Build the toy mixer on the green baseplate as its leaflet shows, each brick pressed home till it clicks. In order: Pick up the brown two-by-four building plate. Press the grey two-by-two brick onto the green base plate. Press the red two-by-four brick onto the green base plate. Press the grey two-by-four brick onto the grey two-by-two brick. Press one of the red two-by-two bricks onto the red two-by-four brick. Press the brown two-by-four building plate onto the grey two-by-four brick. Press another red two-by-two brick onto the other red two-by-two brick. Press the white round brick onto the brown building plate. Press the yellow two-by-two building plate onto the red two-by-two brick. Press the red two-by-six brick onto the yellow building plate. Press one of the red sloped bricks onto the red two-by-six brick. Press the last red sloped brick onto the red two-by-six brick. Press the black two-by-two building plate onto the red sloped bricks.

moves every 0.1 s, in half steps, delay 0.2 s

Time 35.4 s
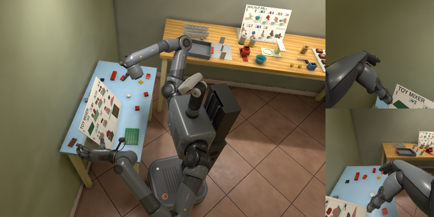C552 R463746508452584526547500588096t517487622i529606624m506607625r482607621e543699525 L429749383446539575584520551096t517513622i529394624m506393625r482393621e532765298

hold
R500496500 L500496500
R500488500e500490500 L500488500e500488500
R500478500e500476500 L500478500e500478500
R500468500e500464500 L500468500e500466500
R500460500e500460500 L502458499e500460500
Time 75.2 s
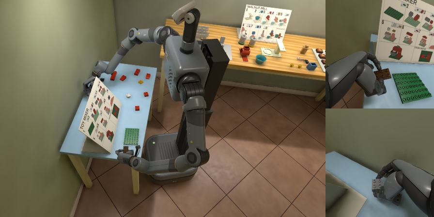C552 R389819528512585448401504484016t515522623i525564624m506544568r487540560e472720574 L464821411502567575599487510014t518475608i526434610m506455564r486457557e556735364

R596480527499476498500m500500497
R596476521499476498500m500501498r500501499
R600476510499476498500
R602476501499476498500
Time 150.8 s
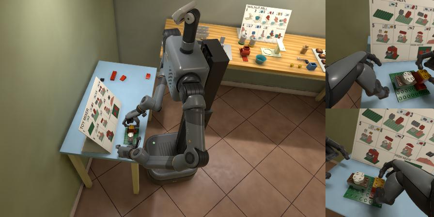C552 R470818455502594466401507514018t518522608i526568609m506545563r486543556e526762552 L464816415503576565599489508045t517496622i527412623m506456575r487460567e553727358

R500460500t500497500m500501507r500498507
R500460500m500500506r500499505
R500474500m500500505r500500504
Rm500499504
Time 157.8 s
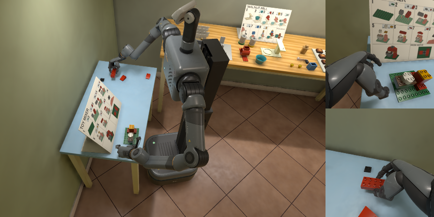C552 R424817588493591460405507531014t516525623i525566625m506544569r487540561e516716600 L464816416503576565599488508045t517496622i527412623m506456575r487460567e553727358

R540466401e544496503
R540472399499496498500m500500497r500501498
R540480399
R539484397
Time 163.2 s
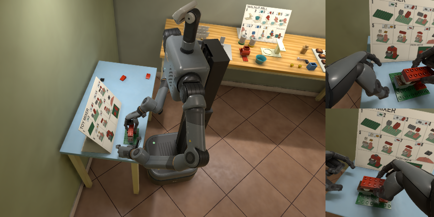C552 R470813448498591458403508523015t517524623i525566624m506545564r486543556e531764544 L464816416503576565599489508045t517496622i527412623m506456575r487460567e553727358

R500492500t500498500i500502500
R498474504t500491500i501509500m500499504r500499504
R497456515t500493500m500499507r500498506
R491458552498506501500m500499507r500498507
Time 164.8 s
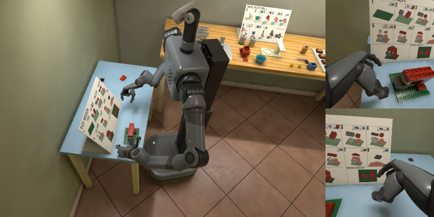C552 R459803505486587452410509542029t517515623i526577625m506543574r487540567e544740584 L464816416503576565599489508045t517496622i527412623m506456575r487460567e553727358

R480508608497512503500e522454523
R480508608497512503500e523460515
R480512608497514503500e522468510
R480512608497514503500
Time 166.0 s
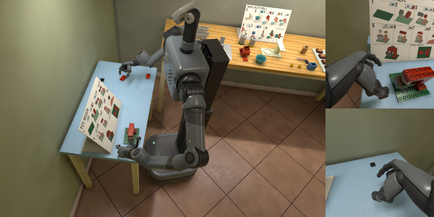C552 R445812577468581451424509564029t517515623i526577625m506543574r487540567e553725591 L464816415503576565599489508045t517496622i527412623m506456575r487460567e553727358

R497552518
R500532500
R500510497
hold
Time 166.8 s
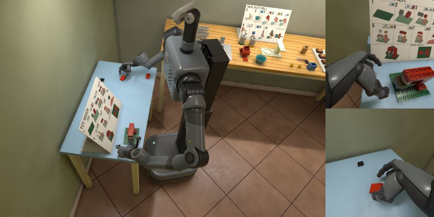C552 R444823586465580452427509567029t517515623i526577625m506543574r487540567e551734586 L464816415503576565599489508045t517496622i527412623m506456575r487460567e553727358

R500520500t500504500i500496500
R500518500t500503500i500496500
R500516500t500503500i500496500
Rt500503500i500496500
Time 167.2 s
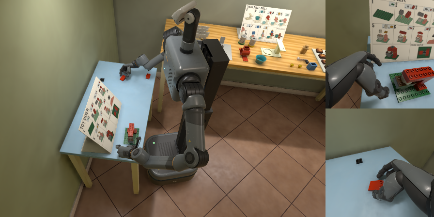C552 R444828586466581453427509568022t517520623i526573625m506543574r487540567e550737584 L464816415503576565599489508045t517496622i527412623m506456575r487460567e553727358

R500502500t500503500i500496500
Rt500503500i500496500
Rt500499500i500501500
Rt501505499i500495499m500500499r500500499
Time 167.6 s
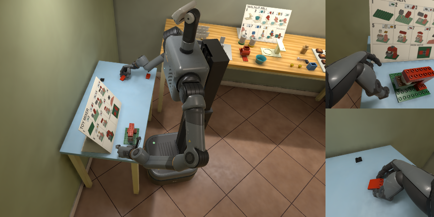C552 R444830586466581453427509568016t517523623i525568625m506543574r487540567e550738583 L464816415503576565599489508045t517496622i527412623m506456575r487460567e553727358

Rt501511498i499489497m500500497r500500497
R500496500t501515497i499486496
R500476497m500500497r500500497
R501452489500498500500t502515497i499485496m500500497r500500497
R508440460500494500500t503515497m500500497r500500497e516450531
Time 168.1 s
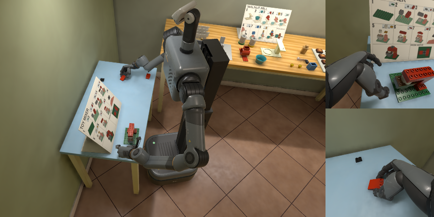C552 R444829586466581453427509568014t516525623i525567624m506543572r487540564e550738583 L464816415503576565599489508045t517496622i527412623m506456575r487460567e553727358

R515438428500492500500m500500497r500500497
R518448407498490501500m500500497r500500497
R518458397497488500500
R518468394499488498500t504515496m500500497r500501498
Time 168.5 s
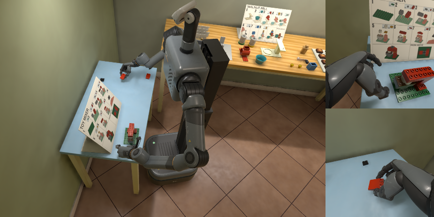C552 R446818578468581452425509566013t515525623i525566625m506543568r487540561e554729589 L464816416503576565599489508045t517496622i527412623m506456575r487460567e553727358

R518474394500488500500e503494503
R518478394498488501500
R518478394498488501500m500501499r500501499
R520480392500486500500
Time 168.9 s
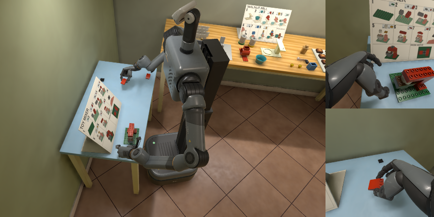C552 R450810552472581449419509558013t516525623i525567625m506543565r487541558e556726589 L464816415503576565599489508045t517496622i527412623m506456575r487460567e553727358

R520482392500486500500e485518494
R520486392499488498500e481524493
R520486392499488498500e480532485
R520488392500486500500e482538478
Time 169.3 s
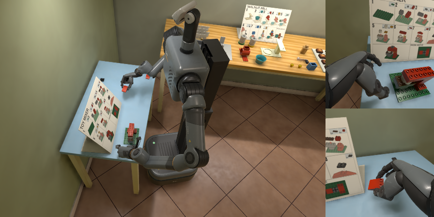C552 R454807532476581447415509551014t516525623i525567625m506544564r487542557e555729588 L464816415503576565599489508045t517496622i527412623m506456575r487460567e553727358

R520488392498488501500e480544473
R520490390498488501500
R520490390500486500500
R520492392499486498500e474548456
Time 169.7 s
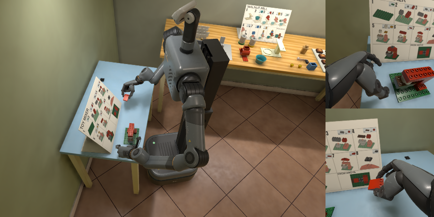C552 R459804508481581444411509544014t516525623i525567625m506544564r487542557e551738583 L464816416503576565599489508045t517496622i527412623m506456575r487460567e553727358

R520494392499488498500e473548452
R520494392500488500500e474548444
R518494391500488500500e474546438
R518498391499486498500e475542435
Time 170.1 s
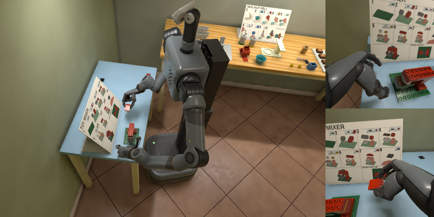C552 R463803484487581443407510535014t516525623i525567625m506544564r487542557e546749573 L464816415503576564599489508045t517496622i527412623m506456575r487460567e553727358

R520500392500486500500e472538432
R520502392500488500500e472534429
R519506395500488500500e475530430
R514514420497490500500t505515497i499485495m500501499r500501499e481520446
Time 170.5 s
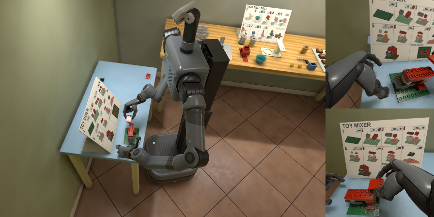C552 R467802461492581442404509526014t516525623i525567625m506544564r487542557e541758559 L464816415503576565599489508045t517496622i527412623m506456575r487460567e553727358

R510518450e487510466
R505514478500498500500
hold
hold
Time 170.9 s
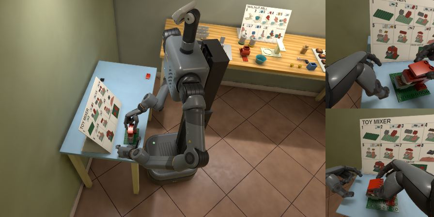C552 R471805443496581441403510520015t517525624i525566625m506545563r486543556e537763547 L464816415503576565599489508045t517496622i527412623m506456575r487460567e553727358

hold
R498504504502498499500
R497510505
R497508505502498499500
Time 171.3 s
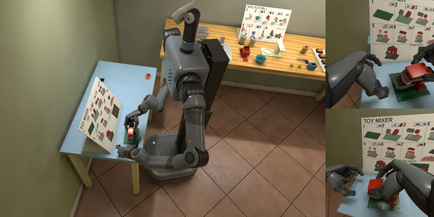C552 R471805442496581441402509520015t517524624i525566625m506545563r486543556e536763546 L464816415503576565599489508045t517496622i527412623m506456575r487460567e553727358

R500504503t502516496
R500502500
R500504500
hold
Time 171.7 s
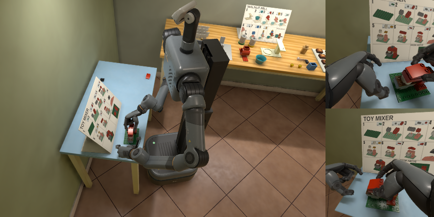C552 R471807443497582442402510519015t517524624i525566625m506545563r486543556e536763547 L464816415503576565599489508045t517496622i527412623m506456575r487460567e553727358

R500502500
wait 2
R500506500t503524493i498478492m500499501r500499501
R501510502502500499500t504530489i498472488
R501514502
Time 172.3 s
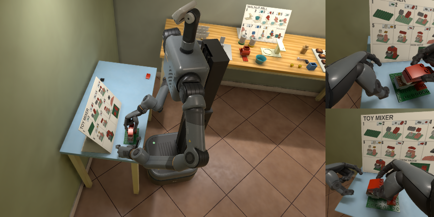C552 R471807443497582442402510519015t517525624i525566625m506545563r486543556e536763546 L464816415503576565599489508045t517496622i527412623m506456575r487460567e553727358

R501520504t504531489i497470487
R501524504r500501499
R501526504503500497500
R501528504
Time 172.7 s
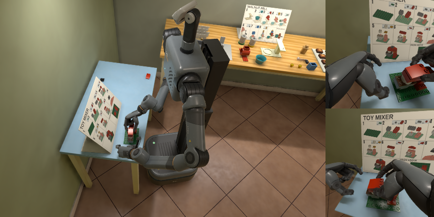C552 R471808443497581442402510519013t517526623i525566624m506544564r487542557e536763546 L464816416503576565599489508045t517496622i527412623m506456575r487460567e553727358

R501530504506500498500
R502528506
hold
hold
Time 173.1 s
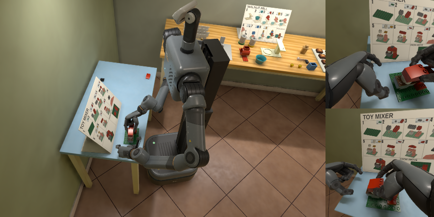C552 R471809443497581442402510518013t518525623i525566624m506544564r486543556e536763546 L464816416503576565599489508045t517496622i527412623m506456575r487460567e553727358

R501522504503500497500t501516496i499484495
R503514503t499500500i500499500
R501510502502500499500t500499500i500501500
R502504499500500500500t500499500i500501500
R502498499t500498500i500501500
R502490499t500498500i500502500
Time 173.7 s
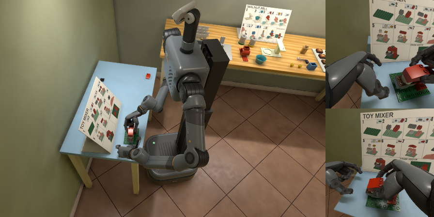C552 R471809443498581442402510518016t518523623i525568625m506544564r486543556e536763547 L464816415503576565599489508045t517496622i527412623m506456575r487460567e553727358

R500472500t500492500i501508500m500499504r500498504
R496452501500498500500i501509500m500500506r500499505e492500506
R484444506501490502500t499495500i500506500m500500506r500499505e473500515
R468444511504480502500m500500506r500499506
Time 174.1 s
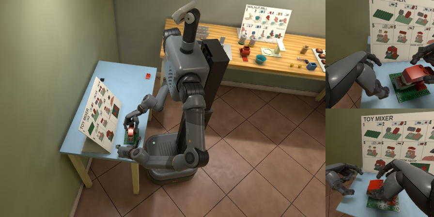C552 R471805443498581441402510518024t518519624i526574625m506544566r487542558e537763547 L464816415503576565599489508045t517496622i527412623m506456575r487460567e553727358

R457444517504470502500m500500505
R454440520503466500500r500499504
R458438525504464502500
R463440528506462501500m500500501
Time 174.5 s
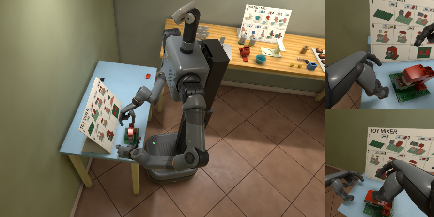C552 R464793446507582444400509502029t517515623i526577625m506544574r487541565e528762551 L464816415503576565599489508045t517496622i527412623m506456575r487460567e553727358

R470448530506464501500
R476454530503464500500
R483462535503464500500e434450555
R486466540506464501500
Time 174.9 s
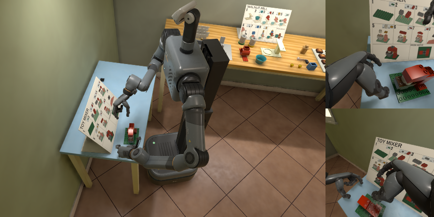C552 R456781452521584450403509476029t517515623i526577625m506544575r487540566e511757561 L464816415503576565599489508045t517496622i527412623m506456575r487460567e553727358

R491472542506464501500
R496478542504464499500
R503482544503464497500
R506486547503466497500
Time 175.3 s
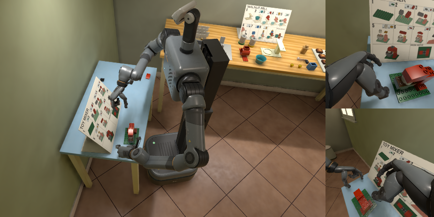C552 R454774461532586460413510451029t517515623i526577625m506544575r487540566e498746572 L464816415503576565599489508045t517496622i527412623m506456575r487460567e553727358

R511492551504466499500
R514498554504464499500
R515502555503464497500
R516504557503464497500
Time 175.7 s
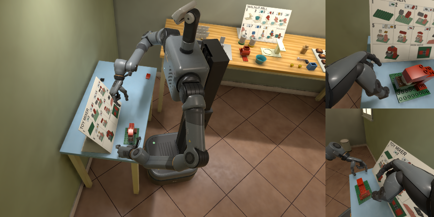C552 R456772472542586472429513431029t517515623i526577625m506544575r487540566e493733582 L464816415503576565599489508045t517496622i527412623m506456575r487460567e553727358

R520508559503464497500
R523512562505464496500
R525516565505464496500
R527520566505462496500
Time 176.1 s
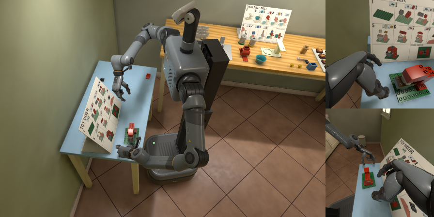C552 R460773485549586486450515415029t517515623i526577625m506544575r487540566e493722589 L464816415503576565599489508045t517496622i527412623m506456575r487460567e553727358

R528522568503462495500
R526524569503464495500
R526526569503466495500
R528528568503466495500
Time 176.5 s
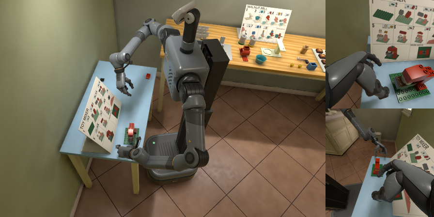C552 R466777502554584504478519404029t517515623i526577625m506544575r487540566e495715594 L464816415503576565599489508045t517496622i527412623m506456575r487460567e553727358

R528530568503464495500
R528532571503464495500
R527532573502464496500
R527534576502464496500
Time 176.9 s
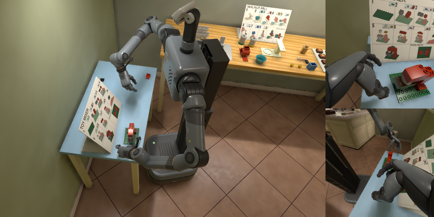C552 R472782516554582518501521402029t517515623i526577625m506544575r487540566e497713595 L464816415503576565599489508045t517496622i527412623m506456575r487460567e553727358

R529536575503464495500
R527536573503464495500
R526536575502464493500
R524538576502464493500
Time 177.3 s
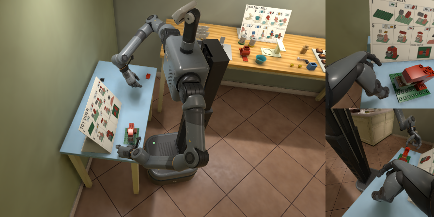C552 R478789532551580533528521406029t517515623i526577625m506544575r487540566e499711597 L464816415503576565599489508045t517496622i527412623m506456575r487460567e553727358

R526538575501464494500
R525536573502466496500
R523536575502466496500
R524538576502466493500
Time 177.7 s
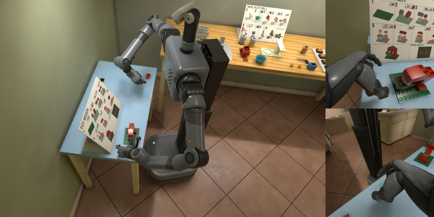C552 R483797549544577546552519417029t517515623i526577625m506544575r487540566e501711597 L464816415503576565599489508045t517496622i527412623m506456575r487460567e553727358

R524540579501464492500
R521540579499464493500
R520538577499466496500
R520538574501466494500
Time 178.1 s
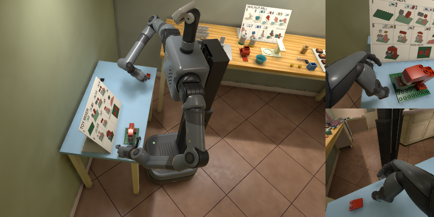C552 R488805567535575556573516433029t517515623i526577625m506544575r487540566e502712597 L464816415503576565599489508045t517496622i527412623m506456575r487460567e553727358

R520538574499466493500
R519538573498466494500
R516532562499472496500
R511526548499478496500
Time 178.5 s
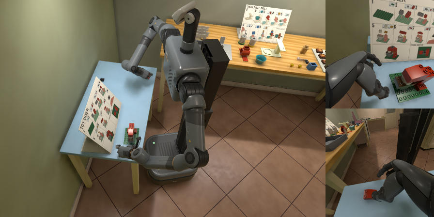C552 R492813583524574563588511453029t517515623i526577625m506544575r487540566e504714598 L464816415503576565599489508045t517496622i527412623m506456575r487460567e553727358

R506528526
R501532507500496500500
R500522500
hold
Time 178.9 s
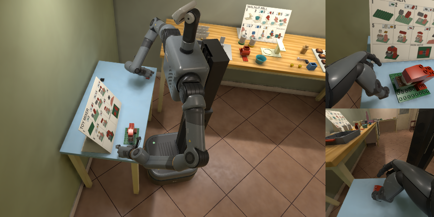C552 R494820592518574565593508465029t517515623i526577625m506544575r487540566e506716597 L464816416503576565599489508045t517496622i527412623m506456575r487460567e553727358

hold
hold
R497514500500498500500t500503500i500497500
R494528499501496502500t500505500i499495500
R494530499t500505500
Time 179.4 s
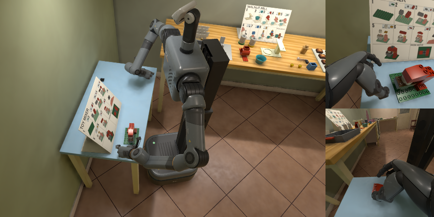C552 R494822592518574565593508465029t517515623i526577625m506544575r487540566e506718596 L464816415503576565599489508045t517496622i527412623m506456575r487460567e553727358

R497522500t500504500i499495500
R500512500t500504500i499495500
Rt500504500i499495500
Rt500504500i499495500
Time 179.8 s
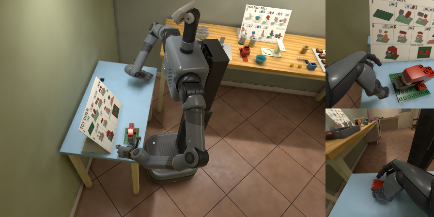C552 R493827592516573566594509467021t517520624i526572625m506544575r487540566e505723594 L464816415503576565599489508045t517496622i527412623m506456575r487460567e553727358

Rt500504500i499495500
Ri500496499
Rt501509498i499491497m500500497r500500498
R500496500t502515496i499486495r500500497
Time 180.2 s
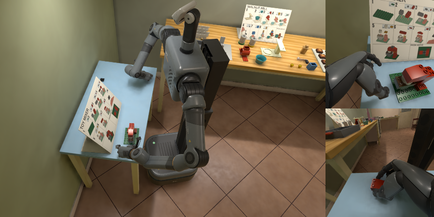C552 R493828592516573566594509467016t517523624i525567625m506544575r487540566e505723594 L464816415503576565599489508045t517496622i527412623m506456575r487460567e553727358

R500476500t502515496i499486495m500500497
R499456496500502500500t503516496i499485495m500500497r500500497
R498458476499510498500t503516496m500500497r500500497
R497470453497522497500m500500497
